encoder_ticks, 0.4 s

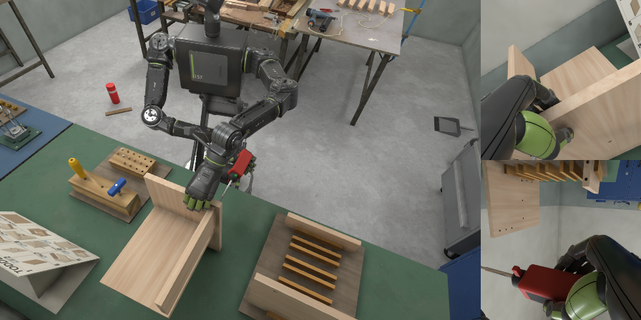R joints 57 -3 -92 85 -53 -50 -37, 508 219 1043, 74 16 65, 23 85 -48, 37, tips 16 18 124, 21 70 125, 4 70 125, -12 69 122, -28 68 109. L joints 103 23 -99 55 96 -52 24, 699 114 1085, 4 -19 -98, -97 22 -8, 11, tips 16 -34 123, 20 -60 125, 5 -60 125, -12 -61 122, -27 -61 110. Torso joints 416. Base. Camera 1086 289 1778, -63 -8 -77, -19 98 6
2699,2019,1002,3011,1445,1480,1627,37,16,18,124,21,70,125,4,70,125,-12,69,122,-28,68,109,3224,2306,921,2671,3143,1462,2321,11,16,-34,123,20,-60,125,5,-60,125,-12,-61,122,-27,-61,110,416,0,0,2048

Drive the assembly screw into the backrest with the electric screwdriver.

2702,2014,1005,3008,1450,1481,1623,22,14,36,121,20,60,123,4,65,124,-12,67,121,-28,67,109,3217,2306,915,2672,3143,1455,2320,0,23,-80,94,20,-32,111,5,-45,119,-12,-54,120,-27,-56,109,416,0,0,2048
